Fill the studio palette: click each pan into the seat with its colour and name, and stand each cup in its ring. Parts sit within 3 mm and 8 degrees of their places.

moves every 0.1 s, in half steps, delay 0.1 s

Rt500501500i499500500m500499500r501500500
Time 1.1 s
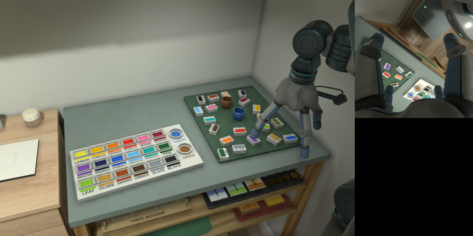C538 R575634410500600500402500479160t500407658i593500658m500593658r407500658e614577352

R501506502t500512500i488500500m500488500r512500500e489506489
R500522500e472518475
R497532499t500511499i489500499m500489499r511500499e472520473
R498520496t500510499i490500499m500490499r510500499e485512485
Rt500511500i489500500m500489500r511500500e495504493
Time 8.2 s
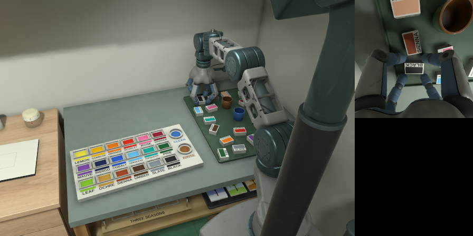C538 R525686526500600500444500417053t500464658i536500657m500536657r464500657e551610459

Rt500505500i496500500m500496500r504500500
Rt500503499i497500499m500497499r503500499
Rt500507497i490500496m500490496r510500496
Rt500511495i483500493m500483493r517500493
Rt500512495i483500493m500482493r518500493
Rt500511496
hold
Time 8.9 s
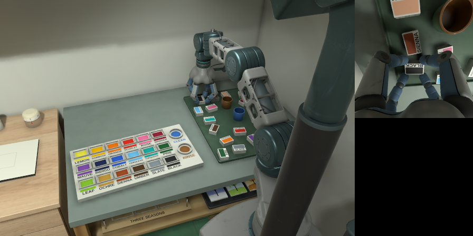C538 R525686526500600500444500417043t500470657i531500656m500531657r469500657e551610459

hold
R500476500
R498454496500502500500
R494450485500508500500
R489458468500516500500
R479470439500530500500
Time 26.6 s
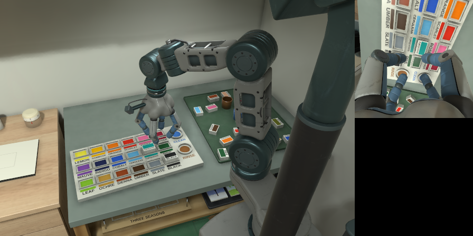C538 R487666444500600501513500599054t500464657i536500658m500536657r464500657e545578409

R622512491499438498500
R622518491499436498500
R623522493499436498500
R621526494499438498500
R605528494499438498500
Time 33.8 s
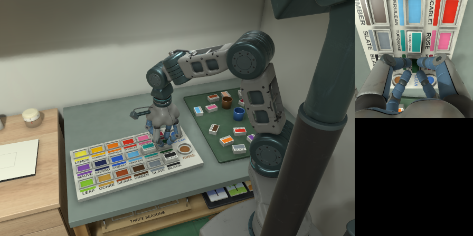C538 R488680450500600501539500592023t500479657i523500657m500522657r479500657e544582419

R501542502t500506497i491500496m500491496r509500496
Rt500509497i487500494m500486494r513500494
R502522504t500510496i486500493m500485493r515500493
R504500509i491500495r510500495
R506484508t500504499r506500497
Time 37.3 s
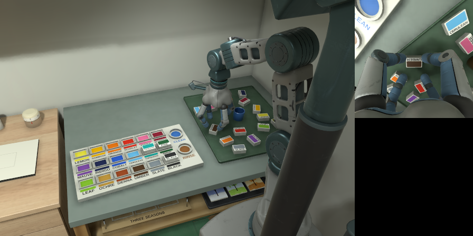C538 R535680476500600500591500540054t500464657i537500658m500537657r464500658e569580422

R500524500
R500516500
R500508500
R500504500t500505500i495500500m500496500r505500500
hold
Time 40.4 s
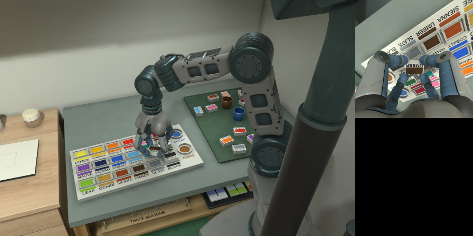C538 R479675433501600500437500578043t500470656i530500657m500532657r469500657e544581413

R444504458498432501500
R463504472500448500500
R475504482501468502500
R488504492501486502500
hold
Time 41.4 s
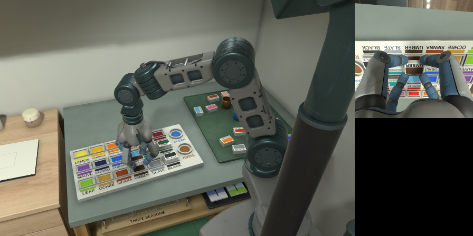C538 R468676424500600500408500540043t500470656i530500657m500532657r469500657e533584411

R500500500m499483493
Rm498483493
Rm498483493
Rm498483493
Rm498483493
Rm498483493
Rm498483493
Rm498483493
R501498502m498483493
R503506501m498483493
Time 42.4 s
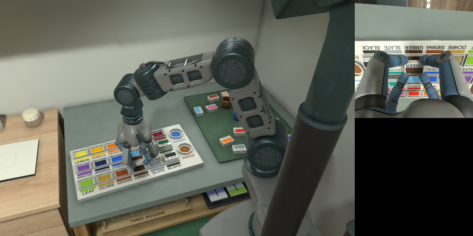C538 R468676424500600500408500539043t500470656i530500657m500532657r469500657e533584411

R504518498m498483493
R504526498500498500500m498483493
R502524499m498483493
R500518500m498483493
R500514500m498483493
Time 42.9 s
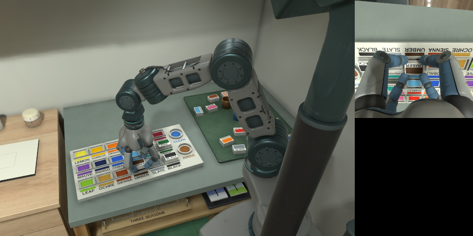C538 R468681424500600500408500539043t500470656i530500657m500532657r469500657e532584412

R500508500t500505498i492500497m499491497r509500497
Rt500499500i499500500m500500501r499500500
Rt500498500i502500500m500502500r498500500
Rt500496500i504500500m500504500r496500500
hold
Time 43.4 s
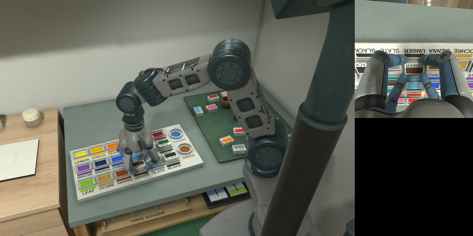C538 R468683424500600500408500539047t500468657i532500657m500534657r467500657e531585412

hold
Rt500499500i502500500r498500500
Rt500498500i503500500m500501500r498500500
R500492500m500501500
R500480500t500498500m500502500
R500474500t500510501i489500501m500489501r511500501
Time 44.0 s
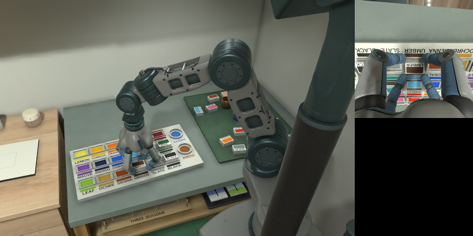C538 R468681424500600500408500539054t500463657i537500657m500537657r463500657e532585412

R500482500t500510501
R498492501t500511500i488500500m500488500r512500500
Rt500503500i497500499m500497499r503500499
R500504500t500505498i493500497m500493497r507500497
R500514500t500504500i495500500m500495500r505500500
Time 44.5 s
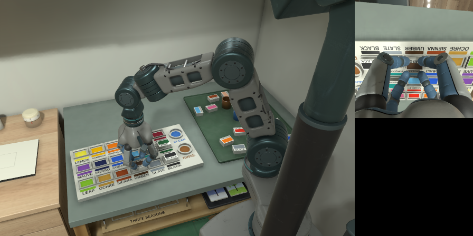C538 R468678424500600500408500539033t500474657i526500657m500526657r474500657e533584411

R500524500i496500501m500496501r504500501
R500530500t500503501i498500501m500498501r502500501
R500538500t500501499i498500499m500498499r502500499
R500542500t500506498i490500496m500490496r510500496
R500532500t500511495i484500492m500484492r516500492
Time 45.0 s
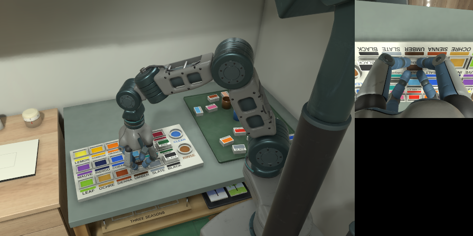C538 R468680424499600500408499539025t500477657i522500657m500522657r478500657e532584412

R500512500i483500492m500483492r517500492
R493494503i490500495m500489495r510500495
R496478502m500493497
R502472499t500500501i498500499m500496498r503500499
R500478500t500491502i509500502m500508501r491500502
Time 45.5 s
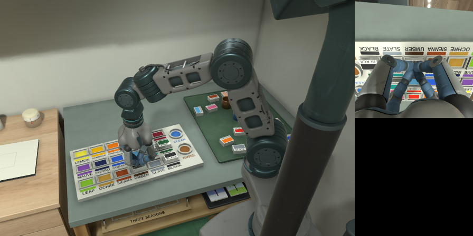C538 R468678424500600500408500539006t500486653i510500652m500511653r490500652e532584411

R498488501t500481504i522500505m500521504r479500505
R500494500t500479504i525500505m500524505r475500505
hold
hold
Rt500498500
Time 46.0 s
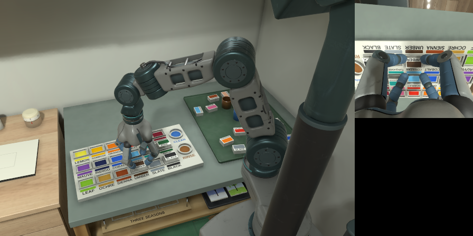C538 R468676424500600500408500539050t500465658i534500657m500534657r466500657e533583411

R500490500
R500472500m500501500
R505460507502498499500
R512460519502490499500
R527470541500476500500
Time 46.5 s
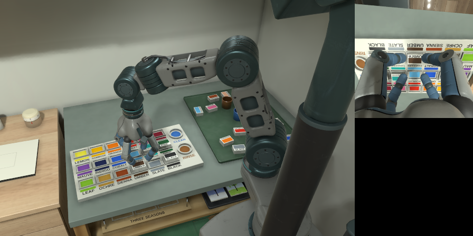C538 R469670425500600501407500537054t500464657i536500657m500536658r464500657e535582411

R545480568500462500500
R562488587500454500500
R569494599500452500500
R572500607499450498500
R573502609499450498500
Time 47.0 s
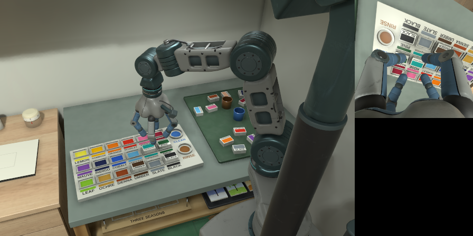C538 R483666446500600500400500501054t500464657i536500657m500537658r464500657e545581415

R572506607502450499500
R574510606502450499500
R572514607502450499500
R572520607500450500500e522524547
R574522606502450499500e521530552
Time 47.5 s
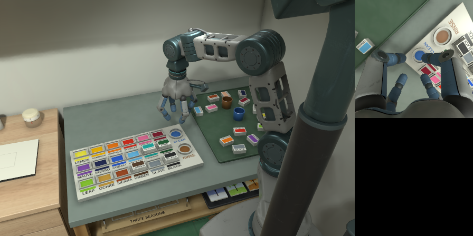C538 R502668475500600500410500456054t500464657i536500657m500537658r464500657e552584425

R574522608502452499500
R567522600503452501500
R555524586503450501500
R544520564502456499500
R528516542502470499500
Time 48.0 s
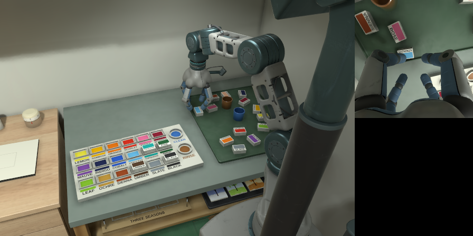C538 R519674501500600500438500421054t500464657i536500657m500537658r464500657e556592440

R512512523502484499500
hold
hold
R499498498
hold
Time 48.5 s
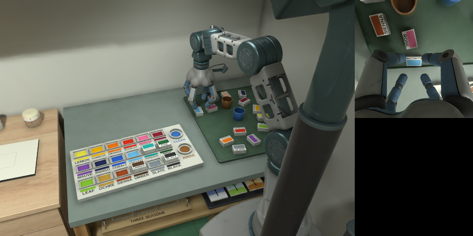C538 R522676505500600501447501415054t500464657i536500657m500537658r464500657e557595444

R500500500500498500500
R499504498
R497518499
R496534502498500501500
R496538502
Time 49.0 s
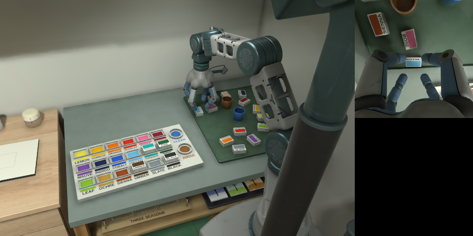C538 R522679505500600500448501415054t500464657i536500657m500537658r464500657e556595444

R500534500
R502522499
R502516499
R500510500
Rt500505500i495500500m500494500r505500500
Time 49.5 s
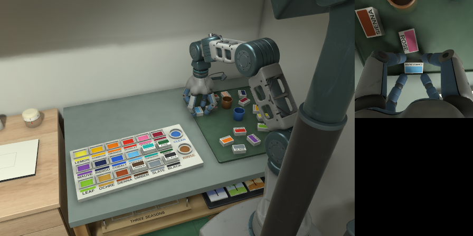C538 R521686505500600500448500415054t500464657i536500657m500536658r464500657e556597446

R500502500m500495500
Rt500505500i495500500m500495500r505500500
Rt500501500i495500500m500494500r501500500
Rt500503499i496500499m500495499r505500499
Rt500508497i489500496m500488496r512500496
Rt500512495i483500492m500482492r519500492
Rt500512495i482500492m500481492r519500492
R500498500
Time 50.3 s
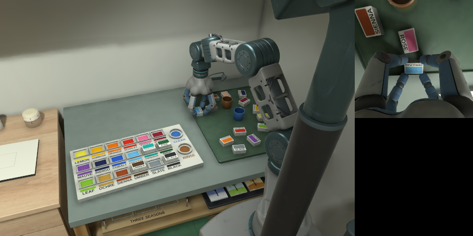C538 R521686505500600500448499415043t500469657i531500657m500531657r469500657e556597446

R500480500
R497460499
R492454490501506502500
R480460478500516500500
R458472457500530500500
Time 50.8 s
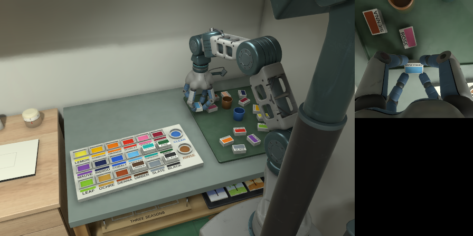C538 R520678504499600500445500416042t500470657i530500657m500531657r469500657e556595444

R439482436500542500500
R427490422500548500500
R423496417499550498500
R419500414497550499500
R419500414498550501500
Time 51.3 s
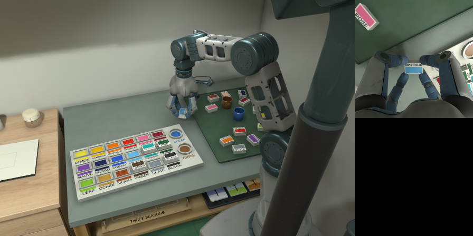C538 R503675485500600501417500445042t500470657i530500657m500531657r469500657e550589434

R419500414498550501500e467492468
R419500414500550500500e466498471
R419500414500550500500
R419498414498550501500
R419500414498550501500
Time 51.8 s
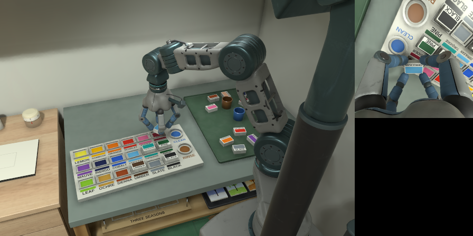C538 R482675462500600501401500488042t500470657i530500657m500531657r469500657e541587426

R422500415498550501500
R430500425498550501500
R443502439500548500500
R461504458500536500500
R476504473501522502500
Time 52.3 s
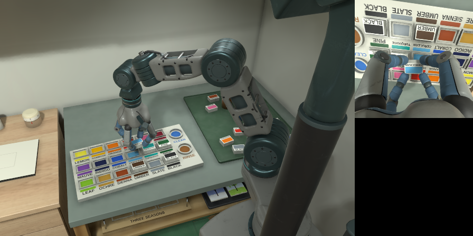C538 R463675442500600500405500532042t500470657i530500657m500531657r469500657e529587418

R489502489499512503500
R497502497498504501500
hold
hold
R502512504
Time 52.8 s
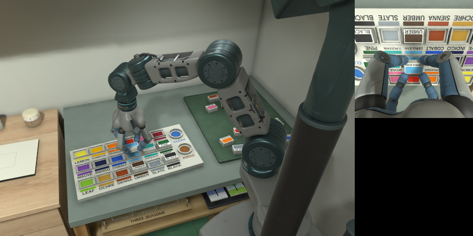C538 R461676439500600500408500539042t500470657i530500657m500531657r469500657e526587417

R502524504
R500528504
R500522500
R500514500
R500510500502500499500t500507498i487500495m499486495r514500495
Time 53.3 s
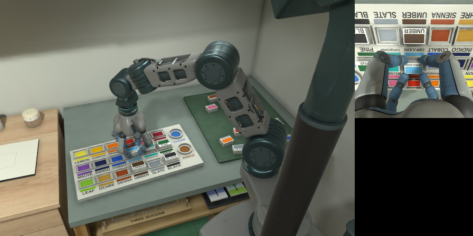C538 R461681440500600500408500539042t500470657i530500657m500531657r469500657e525589418

Rt500503499i496500498m500495498r505500498
Rt500499500i501500500m500501500r499500500
Rt500497500i503500500m500503500r497500500
Rt500496500i504500500m500504500r496500500
hold
hold
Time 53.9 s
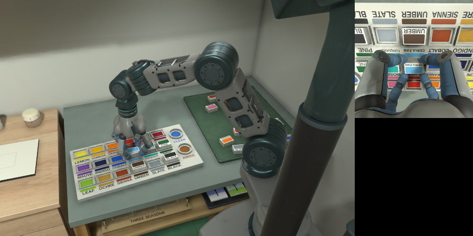C538 R461682440500600501408500539049t500466657i534500657m500534657r466500657e524589418

Rt500499500i502500500m500502500r498500500
R500498500t500498500
R500488500
R500478500t500505500i495500500m500494500r505500500
R502480499t500511500i489500500m500488500r511500500
R500488500m500488500r511500500
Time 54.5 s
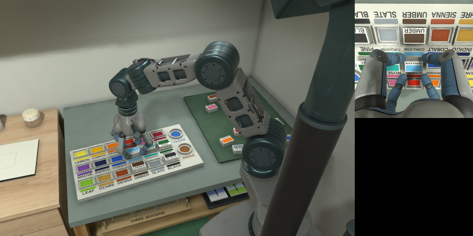C538 R461680440500600501408500539053t500464657i536500657m500536657r464500657e525588418

Rt500511500i489500500m500488500r512500500
R500500500t500501500i498500499m500497499r502500499
R502508499t500505498i492500497m500492497r508500497
R500518500t500503500i496500500m500497500r504500500
R500528500t500503501i498500501r503500501
